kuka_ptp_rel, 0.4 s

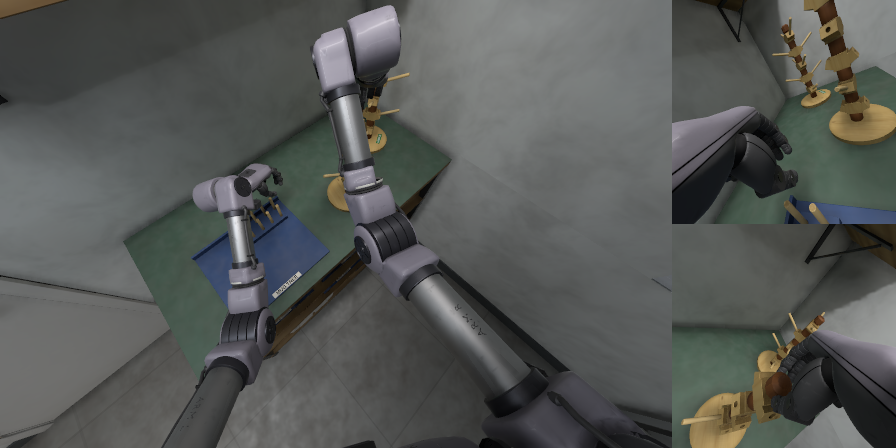R joints 65 -15 67 -24 -97 19, 705 -172 376, 2 0 -100, 95 -31 2, 23, tips 13 28 123, 22 67 125, 5 63 125, -12 43 56, -28 40 50. L joints 36 -10 80 22 -72 -23, 681 87 155, 16 -28 -95, -83 48 -28, 22, tips 15 -29 124, 22 -66 125, 5 -66 125, -11 -40 66, -27 -38 59. Torso joints 510. Base. Camera 222 -14 753, 43 -9 -90, -21 -98 0

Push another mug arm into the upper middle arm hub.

R: GRIP(7.8)
L: PTP_REL {A1 3.56, A2 -0.42, A3 -4.89, A4 -10.94, A5 -4.40, A6 -0.56}
L: GRIP(22.4)
